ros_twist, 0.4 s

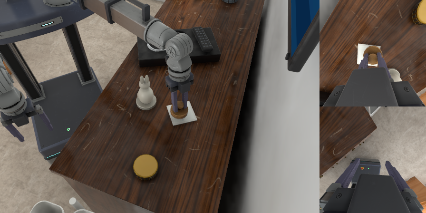R 600 -80 73, 0 0 -100, 0 -100 0, 80. L 723 390 75, 14 0 -99, 0 -100 0, 26. Camera 1147 99 747, -54 27 -80, 45 89 0

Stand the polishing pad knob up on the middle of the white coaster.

right_twist: {linear: {x: 0.000, y: 0.001, z: 0.000}, angular: {x: 0.00, y: 0.00, z: 0.00}}
right_gripper: {position: 0.080}
left_twist: {linear: {x: -0.026, y: 0.038, z: 0.000}, angular: {x: 0.00, y: 0.00, z: 0.00}}
left_gripper: {position: 0.000}
